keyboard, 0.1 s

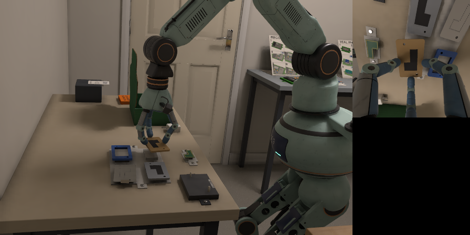R -37 377 934, -1 100 0, -99 -1 13, 49, tips 0 -34 146, 28 18 146, -26 15 145. Camera 439, 3 32 95, 100 -8 0

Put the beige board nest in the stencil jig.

> d8 s12 q11 x15
